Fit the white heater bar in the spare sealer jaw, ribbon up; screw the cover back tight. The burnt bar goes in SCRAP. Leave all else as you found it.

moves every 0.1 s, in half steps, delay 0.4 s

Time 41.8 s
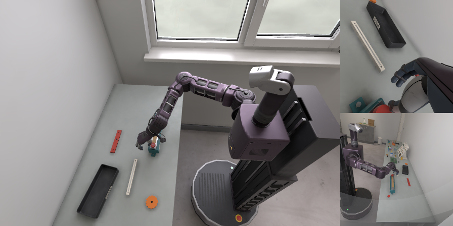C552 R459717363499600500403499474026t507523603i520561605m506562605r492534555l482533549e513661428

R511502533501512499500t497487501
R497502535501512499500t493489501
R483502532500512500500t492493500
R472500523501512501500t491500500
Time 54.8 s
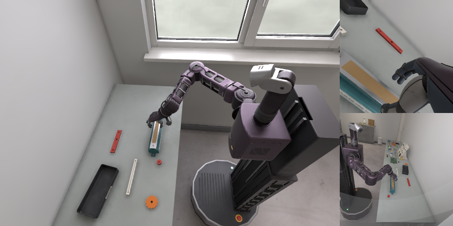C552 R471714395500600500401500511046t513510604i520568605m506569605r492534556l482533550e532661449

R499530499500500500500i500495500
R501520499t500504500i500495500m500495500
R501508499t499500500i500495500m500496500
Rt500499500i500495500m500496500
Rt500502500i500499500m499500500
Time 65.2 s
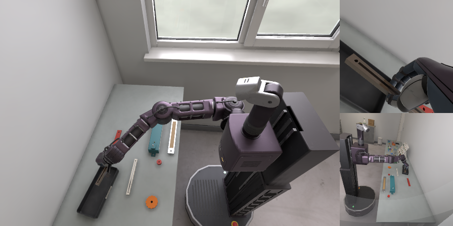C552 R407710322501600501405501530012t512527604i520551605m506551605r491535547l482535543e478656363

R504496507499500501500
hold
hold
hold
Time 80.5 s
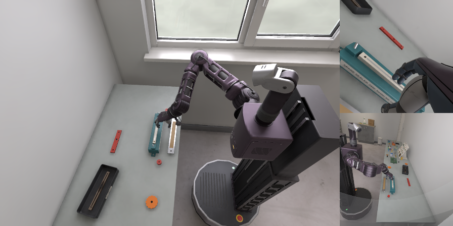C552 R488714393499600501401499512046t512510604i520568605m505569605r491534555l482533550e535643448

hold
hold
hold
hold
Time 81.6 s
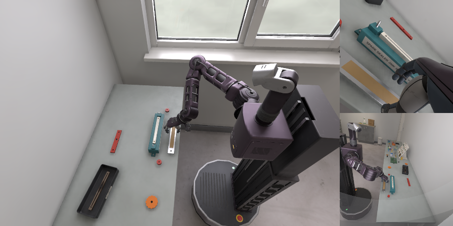C552 R495725392500600500401500511046t512510604i520568605m505569605r491534555l482533550e533650448

R501514499
R501528499t500506500i500495500m500495500
R501536499
R501532499i500495500m500495500
R503520497t500504500i500495500m500495500
Rt500499500i500495500m500495500
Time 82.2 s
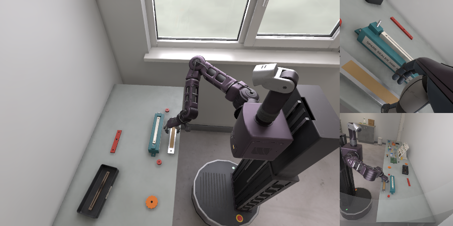C552 R495727392500600500401500511045t512510604i520568605m505568605r491534555l482533550e533652448

R500500497m500495500
R500500497t500502500i499500500m500499500
Rt501509499i499500500m500499499r500500499l501500499
Rt501515498i499497499m500498499r500500498l501500498
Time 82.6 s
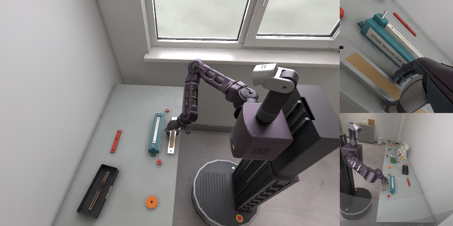C552 R496732392500600500401500511034t512515604i520562605m505562605r491534555l482533550e532655447

Ri500495499
R501496499i500493499m500494499r500500498l501500498
R501488499m500493498r500500498l501500498
R499466499r500500498e507474505
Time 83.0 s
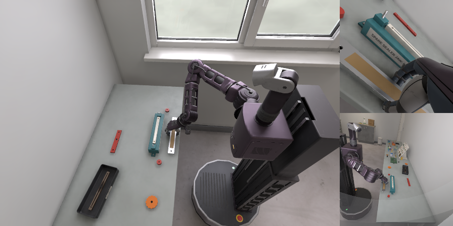C552 R495732392500600500401500511033t513516604i519562605m505562605r491534554l482533550e532655447

R496436498r500500498l500500498e512456505
R482414500e518438508
R462404502t501512498r500500498l500500498e517434501
R433420506e507444493
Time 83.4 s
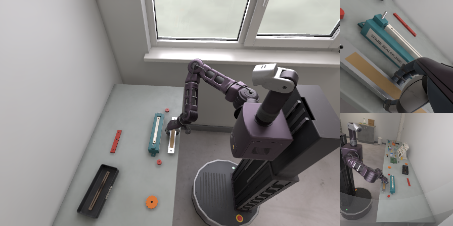C552 R495729392500600500401500511032t512517604i520561605m506561605r492534552l483533547e532654448

R408450508e491466484
R400484509m499494499r500501498l500501498e477488478
R413506508e472500474
R442514504
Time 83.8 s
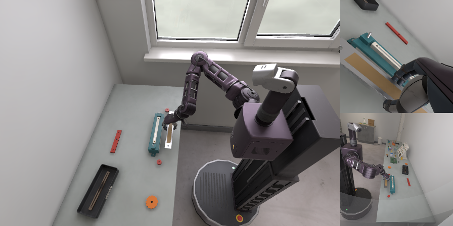C552 R489713393500600500401500511032t512517605i520561605m506561605r492534550l482533545e535642448

R474510501
R494504500500498503500r500501499l500501499
hold
hold
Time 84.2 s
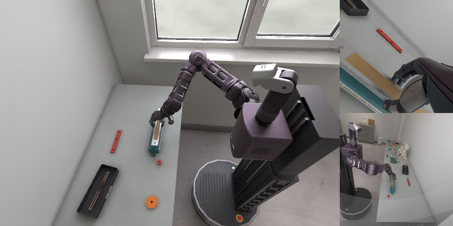C552 R472712395501600500401501511032t512517605i520561605m505561606r492535548l482534543e530641443

R503506497501500499500
R502514496502500496500
R502520496
R501520499
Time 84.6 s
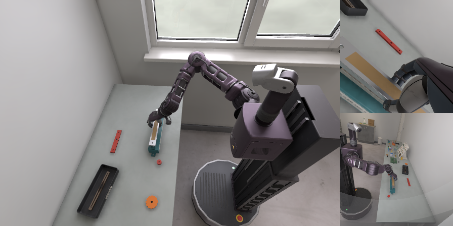C552 R471713395500600500401500511032t512517605i520561605m505561606r492536547l482535543e530641443

R503518500
R501516499
R501518499
R500518497
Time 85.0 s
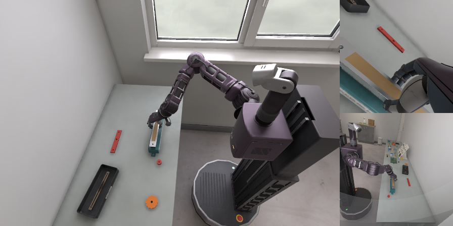C552 R471717395502600501401502510032t513517605i520561605m505561606r492536547l482535543e529643443

R501512499
hold
hold
Rt501509498i499495499m500496498
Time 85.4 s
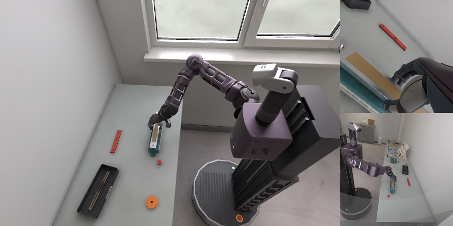C552 R471720395502600501401502511032t513517605i520561605m505561606r492536547l482535543e528646443

Rt500503500i500498500m500499500
Rt500499500i500501500m500501500
Rt500497500i500503500m500503500
Rt500495500i500506500m500505500
Rt500493500i500507500m500508500r500500503l500500502
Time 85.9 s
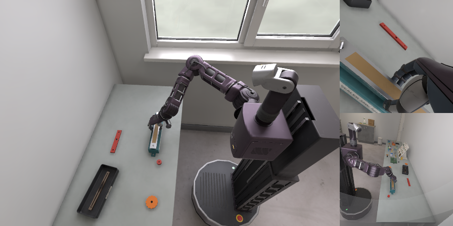C552 R471721395502600501401502511032t513516605i520561605m505561605r492536547l482535543e528646443

Rt500496500m500506500r500499503l500499503
Rm500503500r500498506l501498505
R500496497r500500504l500499503
R500486497r500500503
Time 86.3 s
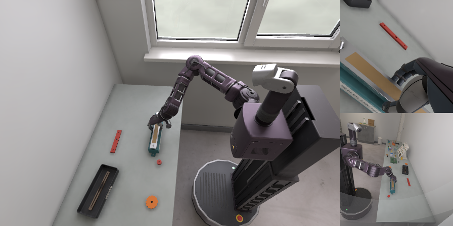C552 R471721395502600501401502511045t512510605i520567605m505567606r492536548l482535543e528646443

R502470493t500506500i500495500m500495500r500500503l500500503
R504454478500496500500t500505500
R505446455500490500500t500505500i500495500m500495500
R510456424500482500500t500503500i500498500
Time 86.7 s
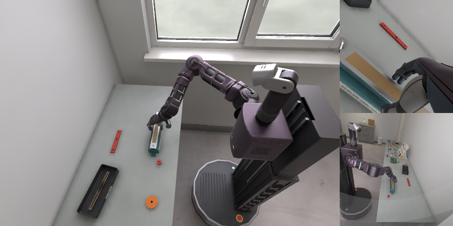C552 R471720395502600501401502510047t512509605i520569605m505569605r492535553l482533547e528646443

R512470400500478500500t501508499i500496499m500496499r500500499l500500499
R513486386500474500500t500502500i500498500m500498500r500499500l501500500
R513494386499474501500t500499500i499500500m501500500e455494435
R515504385499474501500i500501500m500501500r500500501l500500501e455500432
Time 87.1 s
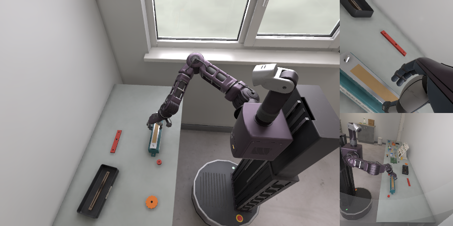C552 R472711387502600501400501505037t512515605i520564605m505564605r492534555l482533550e527641440

R515516387499474501500i500501500m500501500e456510427
R513538397499474501500t500499500e460526434
R509556414499474501500
R507566442499480501500
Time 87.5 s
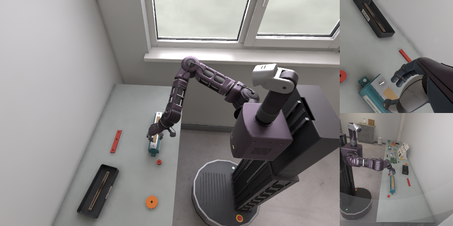C552 R474710366501600501401501488034t513516605i519563605m506562605r492533555l482533550e518640428

R505562469499486501500
R503540489499492501500
hold
hold
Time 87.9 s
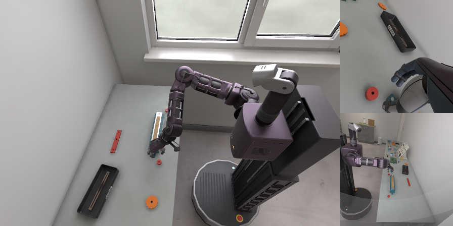C552 R476721348500600500404501470035t513515605i520563605m505563605r492534556l482533550e511647416

hold
hold
hold
hold
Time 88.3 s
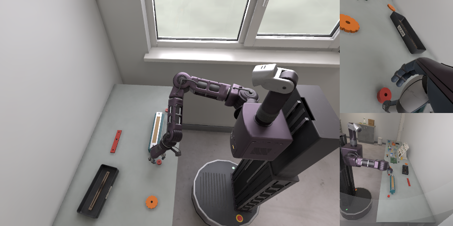C552 R476725348500600500405500468035t513515605i520563605m505563605r492534556l482533550e510651415

hold
R503514497
R503528497t500505500i500495500m500495500
R503536497
R501532499501500501500t500505500i500495500m500495500e496516493
R501520499t500505500i500495500m500495500e493510493
Rt500504500i500495500m500495500
Rt500499500i500495500m500495500
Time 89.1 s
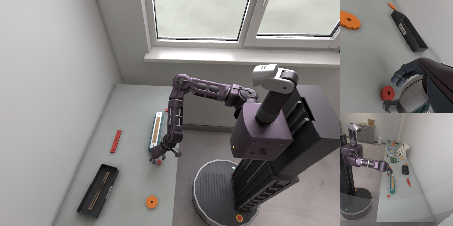C552 R476730347500600500405500468027t513519605i520559605m505559605r492534556l482533550e510654415

Rt501508498i499497499m500497499r500500499l500500499
Rt502517495i499494498m500494497r500500497l501500498
Rt502526492i499492497m500492496
Rt502523492i499491497l501500498
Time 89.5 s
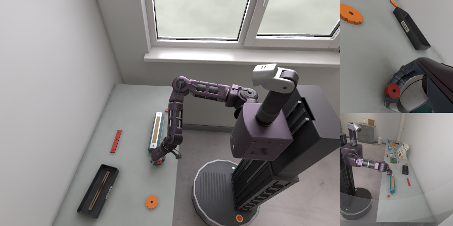C552 R476731348500600500405500468023t512519605i520555606m505555606r492534556l482533550e509655414

R501496499i498488497m499489496r500500498l501500498
R501488499i498488496r500500498
R501468499500496500500t502521493m499488495r500500498l500500498
R500442500500490500500
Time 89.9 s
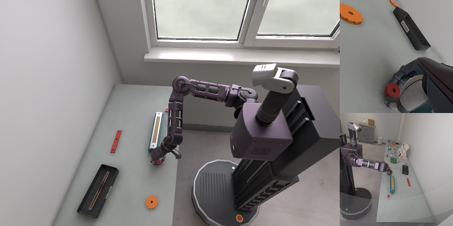C552 R476731348500600500405500468020t513523604i520556605m506556605r492534553l483533548e509656414

R495420510500480500500r500500498l500500498
R490410525500472500500e528420537
R480420547500464500500
R474448569501462499500i498489497m500490496r499501498l500501499
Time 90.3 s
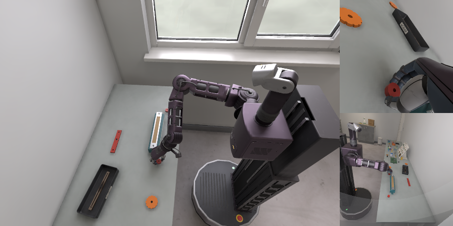C552 R476726348500600500406500465020t513523604i520555605m504555605r492534551l483533546e510651416

R467478578500466500500
R471502569500474500500e527502548
R479512548500482500500e515520535
Rt501522493r500501499l500501499
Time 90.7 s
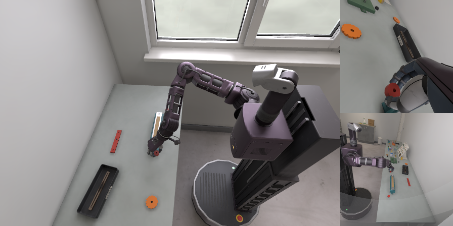C552 R473712356500600500416500446020t513523604i520555605m504555605r492534549l482533545e517638424

hold
hold
hold
hold
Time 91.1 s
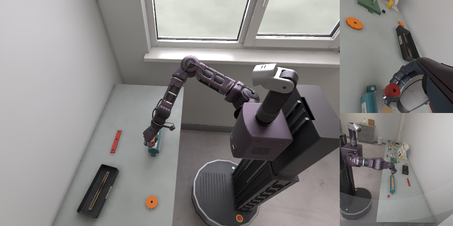C552 R468713367500600500424500435020t513523604i520556605m504555605r491535548l482535544e520639431

hold
R501502499
R501506499
R501510499
R503514497
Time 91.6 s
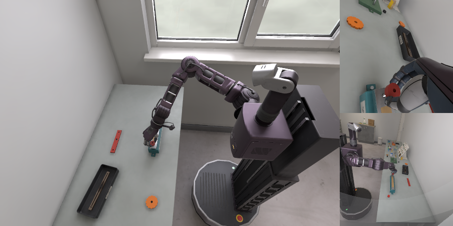C552 R468713367500600500424500435020t512523604i520556605m504555605r492535547l482535543e520639431

R503516497
R503516497499500501500
R501510499
hold
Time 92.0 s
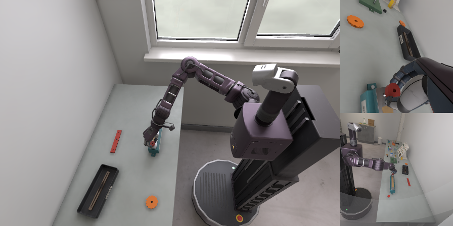C552 R468715367500600500424500435020t512523604i520556605m504555605r492535547l482535543e520641431

hold
R503502497501538499500e500530508
R501502499502576496500
R501500499501608499500
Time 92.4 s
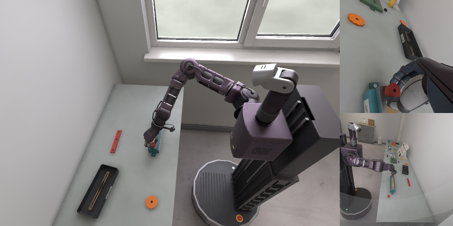C552 R468717367500600499424499435020t512523604i520556605m504555605r492535547l482535543e520642432

R501500499500618500500t503520493r500501499e467512449
R501500499501596501500t501510497i499494498m500495498
R501500499501552501500t499500500i500501500m500501500r500499500
Rt500498500i500503500m500503500r500499501
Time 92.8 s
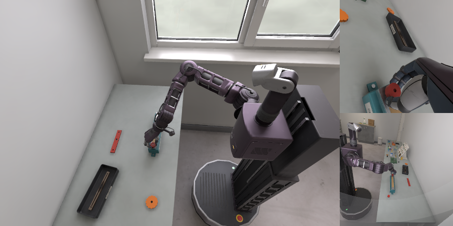C552 R468717366501600500402501480020t511523604i520556605m504556605r492535547l482535543e518648431

R503500500500502500500t500496500i500505500m500504500
R501500499t501494500i500506500m500506500r500500502l500499502
Rt501495500m501504500r500498503l501498503
Rt502498500i500502500m501502500r500499505l500498504
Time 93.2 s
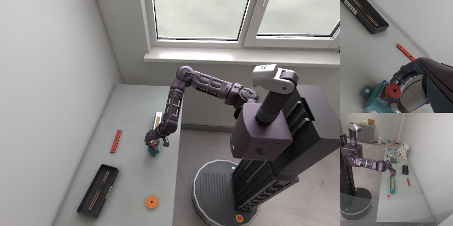C552 R468717366500600499401500513024t511521604i520558605m504558605r492535547l482535543e514648424

Rr500500503
R490498492500498500500i500499500r500499503
R474498483500494500500r500500502l501500501
R464500478500490500500l501500501
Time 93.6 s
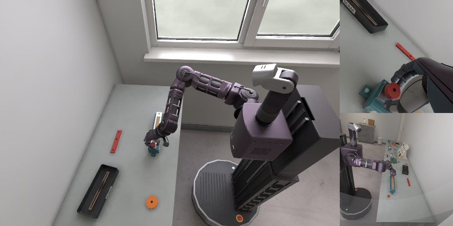C552 R468717367500600499401501513033t512516604i520563605m505562605r492533551l482533546e514648424

R463500482501488501500r500500502l501500501
R466500495501488501500t501507500l500500501e497498494
R468500510501488501500t499509499r500500501l500500502e501494501
R476498521500488500500t497510499r500501501
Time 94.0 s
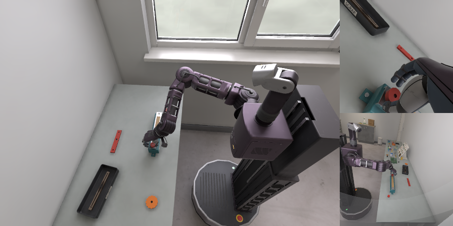C552 R465717364501600499400501509038t512511605i520562605m505562605r492533554l482533548e513649421

R489500529500488500500t495509499
R504500531500488500500t493505499
R518502526500488500500t493501500
R527500516501488501500t495497500
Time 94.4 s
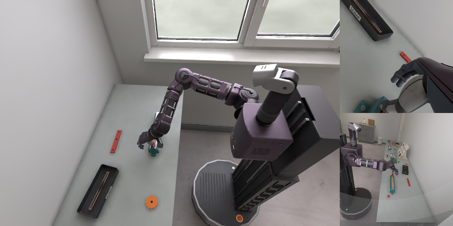C552 R459717364501600500400501501033t518517604i520562605m505562605r492533555l482533550e513648421

R531500502501488501500t497494501
R530500486500488500500t499493501
R527500476500488500500t501492501
R517498468500488500500t504492501
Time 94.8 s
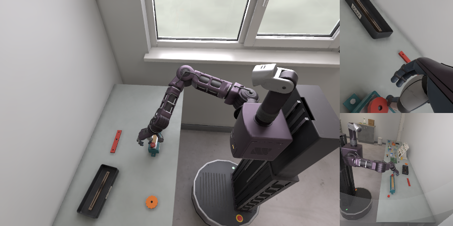C552 R461717370501600500400501494025t510524603i520562605m505562605r492534556l482533550e515648427

R506498462500488500500t508494501
R492498461500488500500t510498501
R479500468500488500500t511503501
R471500483499488501500t509509500e491494481
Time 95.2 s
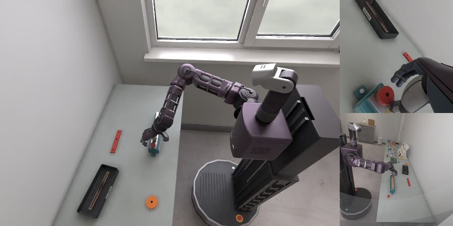C552 R465717367500600500401500486033t504516604i520562605m505562605r492534556l482533550e516648427

R467500500499488501500t505511500e497496494
R474498513501488501500t501510499
R482498522501490501500t498509499
R493498528501490501500t495507500
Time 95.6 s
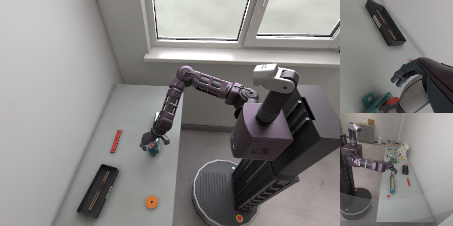C552 R463717361501600500403501477040t516510605i520562605m505562605r492534556l482533550e514648423

R505500530500488500500t493502500
R520502525500488500500t491498501
R530502516500488500500t490493501
R535502500500488500500t492488502
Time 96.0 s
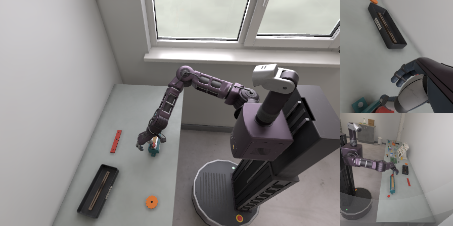C552 R459717364500600500405500470026t521523603i520562605m505562605r492534556l482533550e515648425

R535502485500488500500t496485502
R526502472500488500500t500485502
R515500463500488500500t506488501
R502500460500488500500t509494501
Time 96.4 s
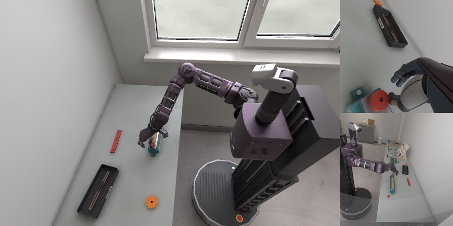C552 R463717368500600500407500463022t509527603i520562605m505562605r492534556l482533550e518647430

R489500464500488500500t511500501
R479500476500488500500t510507501e487490474
R471498489500488500500t507511500e491492481
R470498503500488500500t503514500e495492488
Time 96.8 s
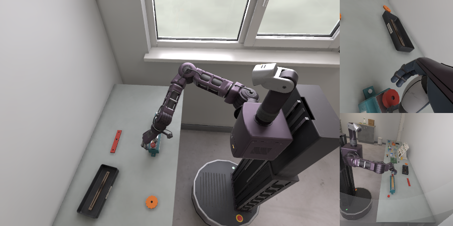C552 R466717362500600500411500455044t508505604i520562605m505562605r492534556l482533550e517648428

R474500516501488501500t498514499
R483500526501488501500t495512499
R497500532501488501500
R511502530500488500500t491500500
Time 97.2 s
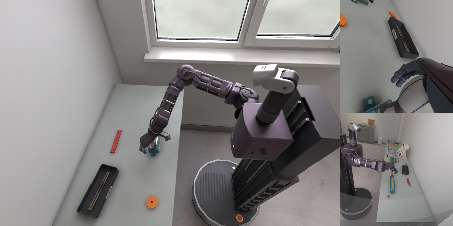C552 R462717360501600500414500448039t521510605i520562605m505562605r492534556l482533550e515647424

R526502523500488500500t490495501
R536502513500488500500t492490502
R548502505500488500500t495485503
R543502499500490500500t500483503
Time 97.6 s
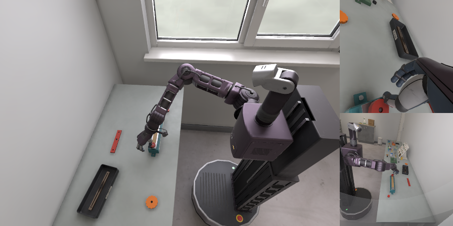C552 R460717364500600500419500442020t517529602i520562605m505562605r492534556l482533550e516646427

Rt505485502
Rt506494501
Rt504501500
Rt503504500
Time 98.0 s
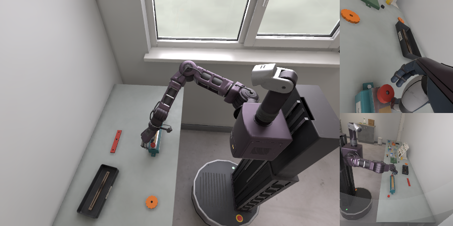C552 R468717366499600500424500435033t507516604i520562605m505562605r492534556l482533550e519646432

R502500496
R500498479
R495498464
R488498460
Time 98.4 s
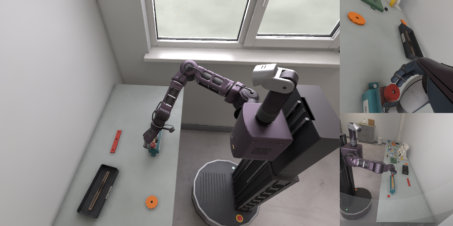C552 R468717366500600500424500435034t512515605i520562605m505562605r492534556l482533550e519646432

R482498465t501506500
R471498477t500510499e485496471
R468498491t498512499
R467498508t496511499
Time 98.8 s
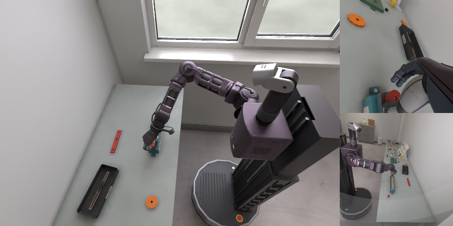C552 R467717361500600500424500435041t513509605i520562605m505562605r492534556l482533550e517646429

R475498523t493508499
R487500530t493503499
R502502533t495499500
R516500526t497496500
